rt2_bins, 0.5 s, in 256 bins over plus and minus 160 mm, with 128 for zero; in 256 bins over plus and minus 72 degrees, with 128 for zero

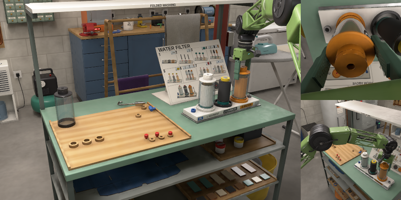R 986 -341 152, 0 0 -100, -36 93 0, 73. Base. Camera -148 559 592, 87 -33 -38, -36 -93 0

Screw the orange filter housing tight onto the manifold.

0 128 128 128 128 128 94 48 128 128 128
